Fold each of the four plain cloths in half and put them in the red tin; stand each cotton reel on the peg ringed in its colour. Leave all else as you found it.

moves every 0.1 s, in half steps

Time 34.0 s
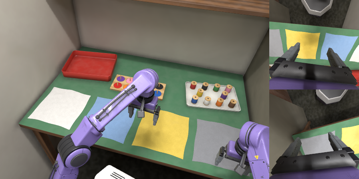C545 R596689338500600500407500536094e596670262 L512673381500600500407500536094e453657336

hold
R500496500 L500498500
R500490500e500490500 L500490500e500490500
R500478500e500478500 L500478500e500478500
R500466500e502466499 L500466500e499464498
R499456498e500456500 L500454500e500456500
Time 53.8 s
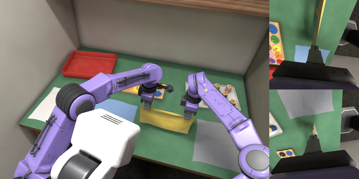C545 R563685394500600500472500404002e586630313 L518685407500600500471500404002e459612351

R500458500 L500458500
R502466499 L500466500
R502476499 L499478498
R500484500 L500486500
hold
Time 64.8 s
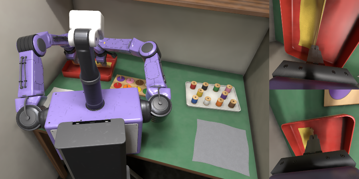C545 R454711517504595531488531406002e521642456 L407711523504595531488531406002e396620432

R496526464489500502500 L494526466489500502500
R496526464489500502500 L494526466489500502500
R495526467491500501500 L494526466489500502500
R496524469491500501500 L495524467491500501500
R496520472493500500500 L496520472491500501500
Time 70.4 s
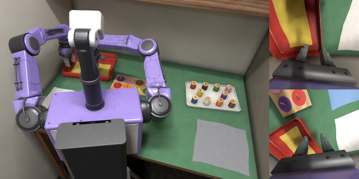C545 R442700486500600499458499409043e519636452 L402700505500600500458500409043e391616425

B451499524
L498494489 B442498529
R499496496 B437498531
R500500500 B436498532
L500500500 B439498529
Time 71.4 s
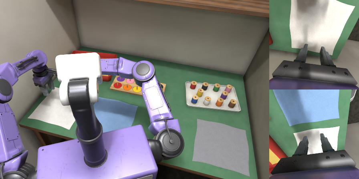C545 R431698431500600501473501404043e512636412 L389698443500600501473501404043e391616364

hold
L499502503
hold
hold
hold
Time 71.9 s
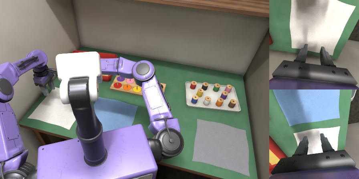C545 R431699432500600500473500404043e512636412 L389699444500600501473501404043e391616364

hold
hold
hold
R497502499 L497502499
R493508500 L493508500
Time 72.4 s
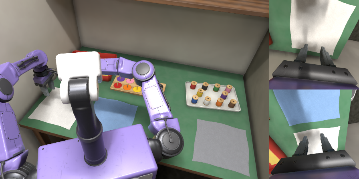C545 R431699432500600500473500404043e512636412 L389699444500600501473501404043e391616364

R488518500 L487518502
R484526501 L482526502
R479534501500502500500 L478534503500502500500
R477542501 L476540504
R474554500 L473552503
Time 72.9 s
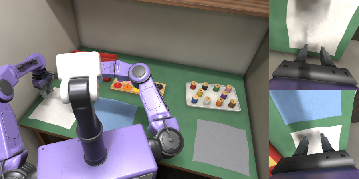C545 R428705432500600500473500404043e508640412 L385705444500600500473500404043e389619366

R474562500 L473562503500502500500
R478562500501502502500 L478564503
R486558500 L485558503
R493546500 L491546501
R497536499 L496536501
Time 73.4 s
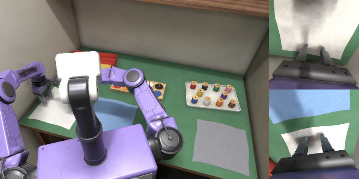C545 R423718432500600500472500404043e503648412 L380718445500600500472500404043e387626370

R497524499 L497524499
R498516501 L498516501500502500500
R500508500 L500508500
hold
hold
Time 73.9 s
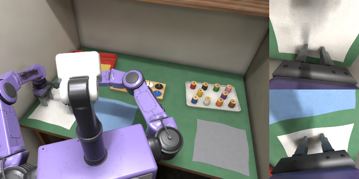C545 R423722432500600500472500404043e503650412 L380722445500600500471500404043e387628371

hold
hold
R500502500
L500504500
R500504500 L500506500
L500510500
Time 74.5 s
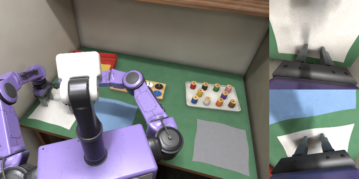C545 R423722432500600500472500404043e503650412 L380722445500600500471500404043e387628371

R500504500 L500508500
L500508500
R500504500 L500510500
L500508500
R498504501
R498504501
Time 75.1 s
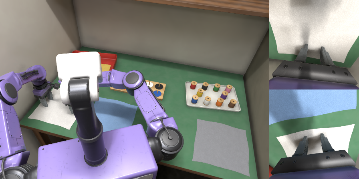C545 R423722432500600500472500404043e503650412 L380723445500600500471500404043e387628371

R498504501499500498497 L500508500500500500497
R498506501
hold
hold
R498506501500502500495 L500508500500500500495
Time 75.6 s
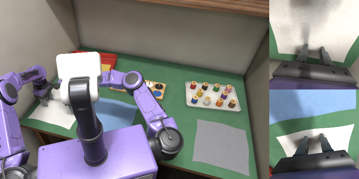C545 R423722432500600500472500404036e502650412 L380723445500600500471500404037e387628371

hold
hold
hold
R499506503500500500496 L501508502499498498495
hold
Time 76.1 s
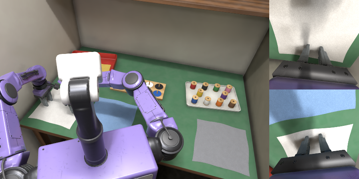C545 R423722432500600500471500404033e502650412 L380723445500600500471500404032e387628371

hold
L501506502500500500500
R499504503500500500495 L500508500500500500496
R499506503
hold
hold
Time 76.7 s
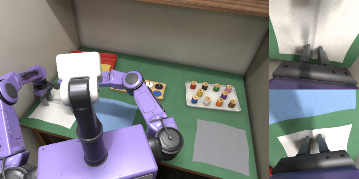C545 R423722432500600500472500404028e502650412 L380723445500600500471500404029e387628371

R499506503500500500495 L501508502500500500495
hold
hold
hold
R501506502500500500496 L499510503499500498495
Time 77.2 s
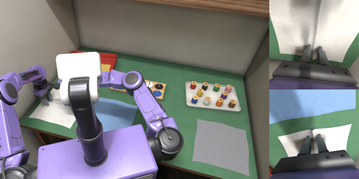C545 R423722432500600500472500404024e502650412 L380723445499600500471500404025e387628371

hold
L498508501
hold
R501506504500500500495 L498508501500500500495
hold
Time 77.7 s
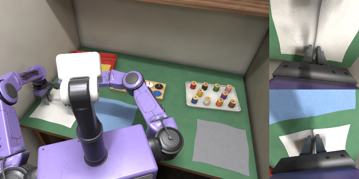C545 R423722432500600500472500404016e502650412 L380723445500600500471500404016e387628371

hold
hold
R501506504500502500496 L501508502500500500495
hold
hold
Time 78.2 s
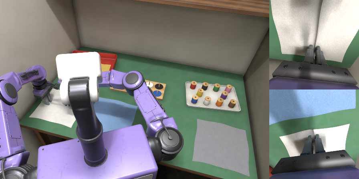C545 R423722432500600500471500404013e503650412 L380723445500600500471500404012e387628371

R499508503
R499508503500500500496 L501508502500500500497
R499506503 L501508502500500500497
L499508503500500500497
hold
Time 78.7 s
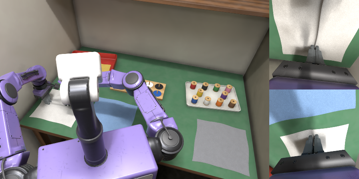C545 R423722432500600500471500404009e502650412 L380723445500600500471500404004e387628371

R501506502500500500497
hold
R499508503500500500505
hold
R501506502500500500495 L498508501500500500495
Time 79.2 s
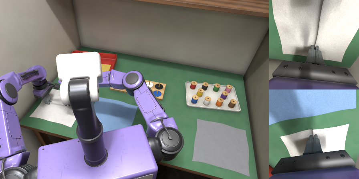C545 R423722432500600500471500404004e503650412 L380723445500600500471500404004e387628371

hold
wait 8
R499502503 L501504502
R499496503 L499498503
R501486502 L499488503
R501474502 L500474500
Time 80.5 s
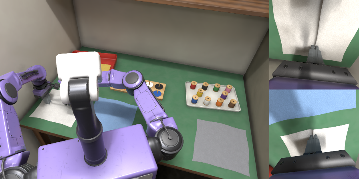C545 R423722432500600500471500404002e503650412 L380722445500600500471500404002e387628371

R502462499 L502460499
R501452497 L501450497
R499442498 L500440500
R500434500499500498500 L500434500
R501430502 L501428502
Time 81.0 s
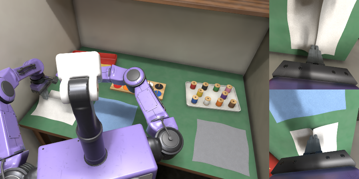C545 R423711432500600500471500404002e504644411 L380711445500600500471500404002e388622368

R500428500 L500426500
R502426499 L502426499
R502426499 L502428499
R506428501500496500500 L503428498499496498500
R507428503500492500500 L504430495499494498500
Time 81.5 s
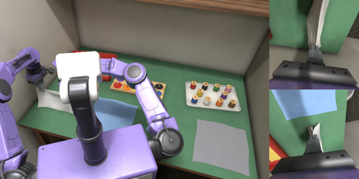C545 R423695432500600500472500404002e504636409 L380695445500600500472500404002e389617364

R512430504500490500500 L508430490500490500500e504476481
R517432503499490498500 L513432487500490500500e505474478
R525442502499490498500 L521440484498488501500
R531452499499490498500 L528452484497490499500
R532466498500492500500 L529468486497492499500
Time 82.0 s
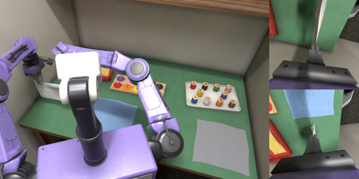C545 R427681433500600500479500402002e507629407 L384681442500600500479500402002e391611360

R529476497500494500500 L526478488500494500500
R521484499500496500500 L519486492
R513492498 L513490494
L507496496499498498500
R503500501
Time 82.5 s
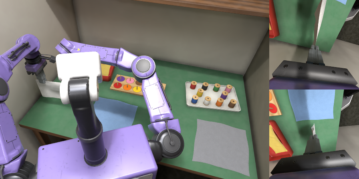C545 R432677432500600500482500402002e512627407 L388677440500600500482500402002e393608358

L500500500
hold
hold
hold
hold
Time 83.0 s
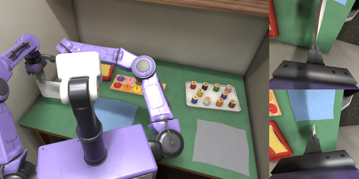C545 R432677432500600500482500402002e512627407 L388677440501600500483500402002e393608358

B505500498
B516500493
B530500485
B544499477
L500506512 B555498471
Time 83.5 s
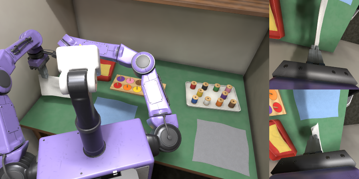C545 R433677443500600500479500402002e512627416 L389677452501600500480500402002e392608370

L503504508 B562498469
B564498470
R502498499 B563498471
B559498473
B550499478
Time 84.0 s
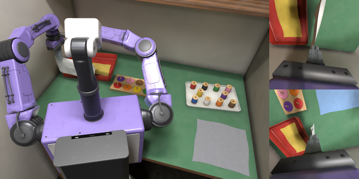C545 R440677479500600500469500405002e515627442 L397677492500600499469499405002e391608410

B538499483
R498498494 B524499489
L499494491
hold
hold
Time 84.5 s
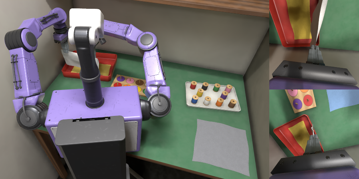C545 R443677491500600499466500406002e517627452 L401677506500600499466499406002e392608424

hold
hold
hold
hold
hold
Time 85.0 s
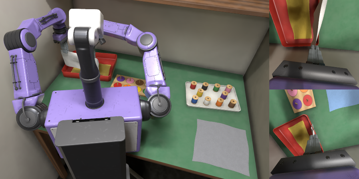C545 R443677490500600500466500406002e517627452 L401677506500600499466500406002e392608423

B500500500
hold
hold
hold
hold
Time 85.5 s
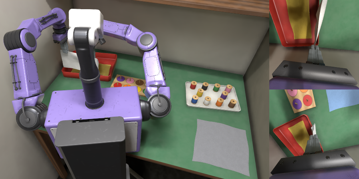C545 R443677490500600500466500406002e517627452 L401677505500600499466500406002e392608423

hold
hold
hold
hold
hold
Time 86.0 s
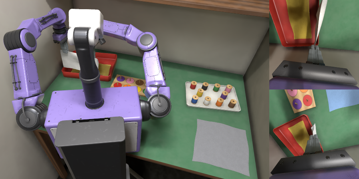C545 R443677490500600500466500406002e517627452 L401677505500600499466500406002e392608423

hold
hold
hold
hold
hold
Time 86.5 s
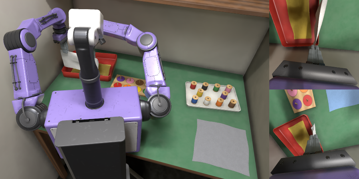C545 R443677490500600500466500406002e517627452 L401677505500600499466500406002e392608423

hold
hold
hold
hold
hold
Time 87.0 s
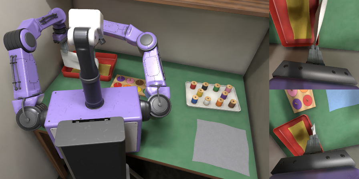C545 R443677490500600500466500406002e517627452 L401677505500600499466500406002e392608423

hold
hold
hold
R501500504502500499500 L501500504502500499500
R503500512503498498500 L503498508504498499500
R507500522506496498500 L505498518506498498500
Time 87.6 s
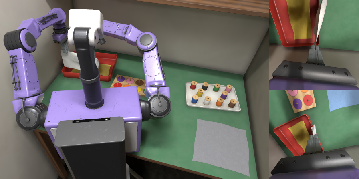C545 R443677491501600500466501406002e516627451 L401677506501600500466501406002e392609423

R511500531509496499500 L506498524509496499500
R513498542513496498500 L509498535512496497500
R515498552515494497500 L511498543515494497500
R517498563518492495500 L515498552518492495500
R519500573520490494500 L515498559521490496500
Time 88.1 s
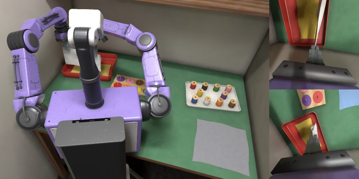C545 R446677500502600510470510405002e516627451 L403677514502600509470510405002e393611426

R521502580523490495500 L517498563523490495500
R522502581523490495500 L518500565523490495500
R521504580523490495500 L518500565524490494500
R521504580524490494500 L518504565524490494500
R521506580524490494500 L517506566524490494500
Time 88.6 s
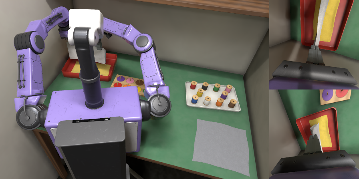C545 R450678518505596526478526406002e513629452 L407677528505596526478527406002e396615430

R521506580526490495500 L517508566524490494500
R520510578524490496500 L517512563524490496500
R519516576523490495500 L519516562524490496500
R518524572520492494500 L517526558521490496500
R516530564517492496500 L515532555517492496500
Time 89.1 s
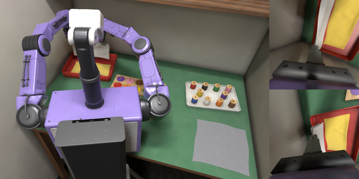C545 R454680535506590542486543411002e512634454 L410680542506590542486543411002e400621435

R514536551 L512538544
R510540534 L510540534506498498500
R508538519 L508538519
R503532508 L503532508
R499522503 L499522503
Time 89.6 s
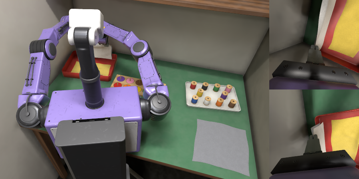C545 R457689543506588546489547412002e511640456 L412688549506588547489547413002e402629440

R499514498 L499514498
R498510494 L499510496
R500510488 L498510489
R499514479 L497514481
R497518473 L496516472
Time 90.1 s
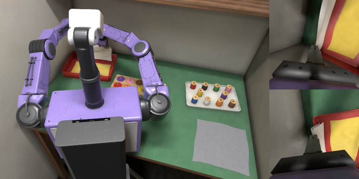C545 R456692541506588547489547412002e513641456 L412692547506588547489547413002e402628439

R496522469 L495520467
R496522469 L495522467498500501500
R495524467496500501500 L495526467496500501500e488482489
R495526467493500500500 L495526467491500501500
R495526467491500501500 L495526467491500501500
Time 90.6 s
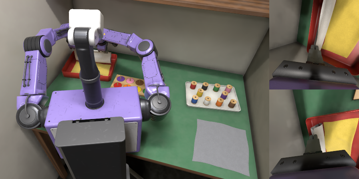C545 R455697534506589545489545412002e517640457 L411697540506589545489546412002e400622436

R495526467491500501500 L495526467489500502500
R497526466489500502500 L497526466491500501500
R497528466489500502500 L498526468491500501500
R495528467489500502500 L496526469491500501500
R494528468491500501500 L495528467488500500500
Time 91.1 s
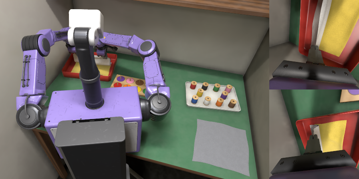C545 R455703527505592539488539409002e519641457 L410703533505592539488539409002e399620434

R495526467489500502500 L495528467488500500500
R495528467488500500500 L495528467488500500500
R496528469488500500500 L496528469489500502500
R496528469491500501500 L496528469489500502500
R496526469491500501500 L495528470489500502500
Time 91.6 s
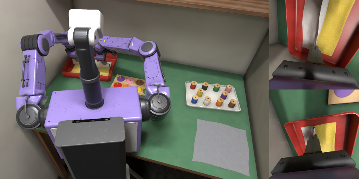C545 R454709520504595531488531406002e521642458 L409709526504595531488531406002e399620434

R496526469491500501500 L494528468491500501500
R494528468489500502500 L495528467491500501500
R495528470489500502500 L495528467491500501500
R496526472491500501500 L497524473491500501500
R498522475491500501500 L496522476491500501500
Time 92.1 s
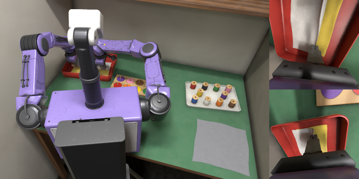C545 R453715514503597524487525404002e522645459 L408715519503597525488525404002e398619434

R499518479 L497518481494500502500
R499514484494500502500 L498516482494500502500
R498510489 L500510488
R500506493 L500506493
R499504496
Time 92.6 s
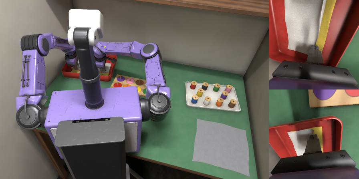C545 R452718510502598521487521403002e523646459 L408718516503598521487521403002e399620434

hold
hold
hold
R500500500500500500510 L500500500500500500510
R500500500500500500508 L500500500500500500508
hold
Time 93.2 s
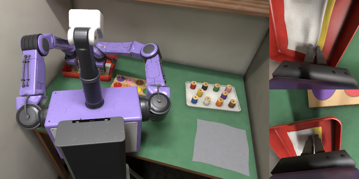C545 R452719510502598521487521403010e523646459 L408718516503598521487521403012e399620434

hold
R500498500500500500510 L500500500500500500510
hold
hold
R500500500
L501498497
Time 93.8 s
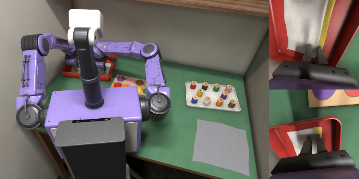C545 R452718510502598521487521403020e523646459 L408718516503598521487521403019e399620434

R501498497
R498496494 L498494494
R499490491 L499490491
R498486489 L498484489
R500478488 L498478489
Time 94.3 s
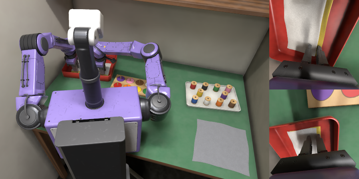C545 R452717509502598521487521403020e523645459 L408717514503598521487521403019e398618433

R499476491 L500476493
R499474496 L499474496
R501470497 L502472496
R504462495 L503462493
R510454489497498499505 L508454487497498499505
